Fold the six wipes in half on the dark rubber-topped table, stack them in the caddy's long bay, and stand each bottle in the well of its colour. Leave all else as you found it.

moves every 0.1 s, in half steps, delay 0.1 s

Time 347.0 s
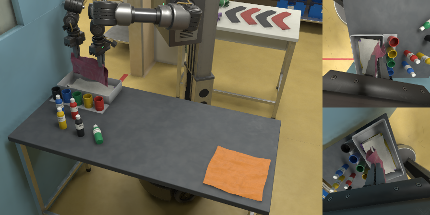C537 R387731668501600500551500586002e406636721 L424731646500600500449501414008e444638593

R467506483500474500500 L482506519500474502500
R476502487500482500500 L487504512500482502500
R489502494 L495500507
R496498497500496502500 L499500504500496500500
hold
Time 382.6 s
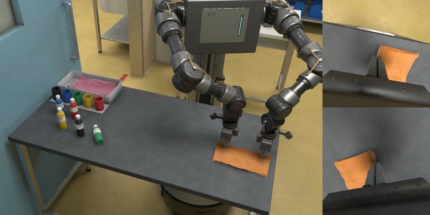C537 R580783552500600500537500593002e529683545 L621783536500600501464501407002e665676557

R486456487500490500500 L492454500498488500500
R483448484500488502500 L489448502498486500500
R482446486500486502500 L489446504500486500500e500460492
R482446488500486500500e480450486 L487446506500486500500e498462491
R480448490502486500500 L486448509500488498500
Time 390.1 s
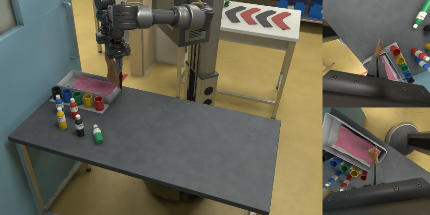C537 R428729674500600500592500540002e404635725 L446729634500600500409500459002e459635582

L503500496 B509499470
B507499477
R502498498 B505499483
L505498497500498500500 B502499491
hold
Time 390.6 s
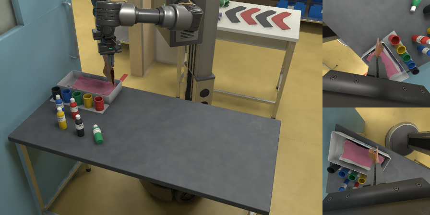C537 R423729682500600500595500532002e404635733 L438729640500600500405500468002e448635586

hold
hold
hold
hold
R500500500 B500500500
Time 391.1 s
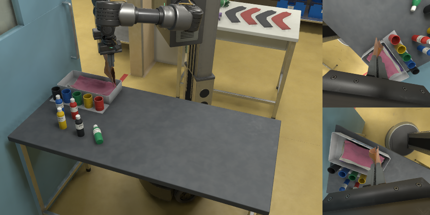C537 R424729682500600500595500532002e404635734 L438729641500600500406500467002e448635586

hold
hold
R494500501500496500500 L500500502500496500500
R483500503500492500500 L496500507500492500500e498490510
R469500504500482500500 L495500513500484500500e496482518
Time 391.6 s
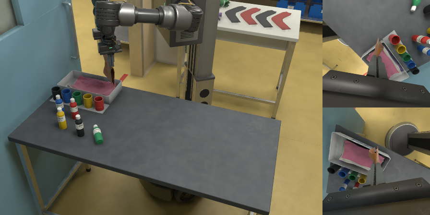C537 R423728682500600500594500533002e404635734 L438729641500600500406500465002e448635587

R456498506500474500500 L492498519500474500500e495480526
R448498504500470500500 L489498522500468500500
R445500501500468500500 L489500526500468500500
R445502499500466500500 L489502526500468500500
R445502499500466502500 L486502528500468500500
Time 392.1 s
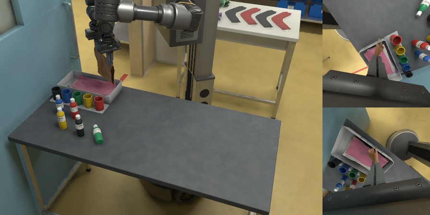C537 R412729682500600500584500554002e403635737 L436729646500600500417500445002e446633593

R447500498500466502500 L486500528500466500500
R447500498500466500500 L486502532500466500500
R448502496500466500500 L486502532500466500500
R450504494500466500500 L486504532500468500500
R453506493500466502500 L484506531500468500500
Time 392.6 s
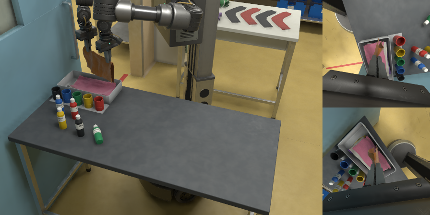C537 R400729682501600500567500574002e403634737 L432729653500600500434500425002e444635598

R453506491500466502500 L481506533500468500500
R453506491500466502500 L481506535500466500500e491508533
R455506491500468500500 L481506535500468500500e493506537
R463504493500472500500 L482506531500472500500
R473502495500478502500e504494480 L485504524500478500500
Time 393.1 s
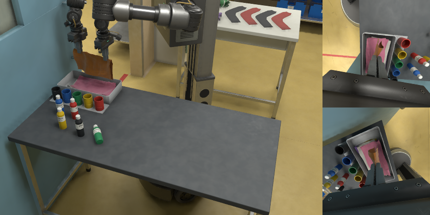C537 R388731679500600500543500590002e404635733 L427730661501600500457500410002e441638607

R484502497500488502500 L491502515
L497500505500494502500
R500500498
hold
hold
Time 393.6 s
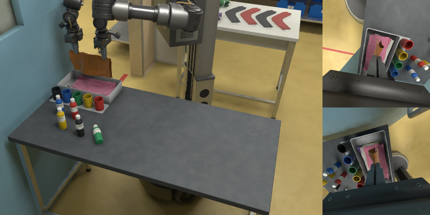C537 R384731679500600500534500594002e404634731 L425731664500600500467500406002e441639610

hold
hold
hold
R501502504 L504502503
R503504507 L505504507
R506506511500498500500 L506506511
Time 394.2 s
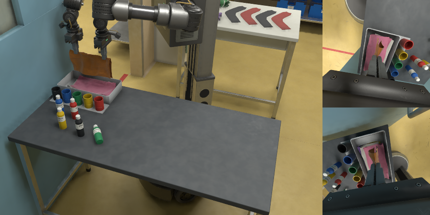C537 R385731679500600500534500594002e404635731 L426731665500600500467500406002e441639611

R507508516 L506508513
R506510520 L507510518
R508512522 L510512520
R509514524 L511514525
R511518527 L511518527
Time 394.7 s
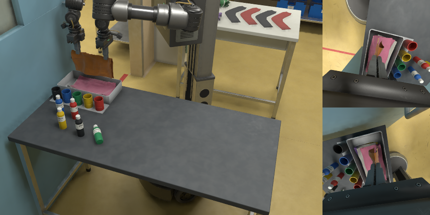C537 R386734683500600500533500594002e404635735 L427734669500600500467500406002e440641614

R509520526 L511520527
R509524526 L509522524
R507526524 L510526522
R508530520 L508530520
R504532511 L506532511
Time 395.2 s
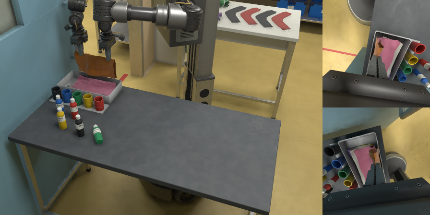C537 R389740689500600500533500594002e402639740 L429739675500600500467500406002e439645620

R501534504 L502534502
R498532491 L498532491
R493530482 L495532485
R492528478 L493530476
R493528476 L493528474
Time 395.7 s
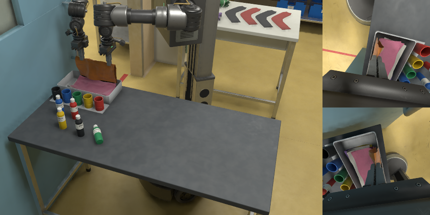C537 R388748688500600500533500594002e402646738 L429748673500600500467500406002e439653620

R492526478 L493526476
R492526478 L494526478e498512487
R492526478 L492526478
R492528478 L492526478
R491526476 L493526476
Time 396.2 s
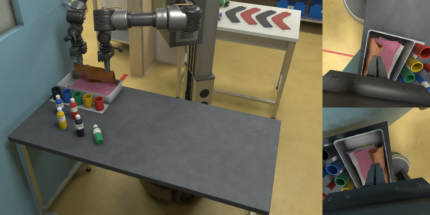C537 R386754683500600500533500594002e402650733 L427754668500600500467500406002e439656617

R491526476 L493526476
R493526476 L493526476
R492524478 L493526476
R493526476e507516463 L494526476
R490526478502500502500e510518461 L493526476
